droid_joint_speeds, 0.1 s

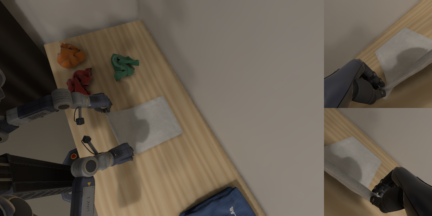R joints 73 42 -132 125 -10 -76 69, 358 -113 148, 10 0 -99, 99 6 10, 1, tips 18 36 125, 22 53 126, 3 50 127, -12 47 122, -28 49 109. L joints 17 -26 -28 126 -15 -60 4, 355 128 148, 9 -1 -100, -99 4 -9, 2, tips 15 -33 126, 22 -51 126, 4 -49 126, -13 -46 122, -27 -49 110. Torso joints 722. Base. Camera 388 -263 950, 27 32 -91, 88 -46 10

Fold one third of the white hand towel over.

[-0.11, -0.08, 0.17, -0.27, 0.09, 0.15, -0.08, 1.00, 0.000, 0.000, 0.000, 0.000, 0.000, 0.000, 0.000, 0.000, 0.000, 0.000, 0.000, 0.000, 0.000, 0.000, 0.000, 0.07, 0.33, -0.10, -0.27, 0.02, -0.20, 0.09, 1.00, 0.000, 0.000, 0.000, 0.000, 0.000, 0.000, 0.000, 0.000, 0.000, 0.000, 0.000, 0.000, 0.000, 0.000, 0.000, 0.000, 0.000, 0.000, 0.00]
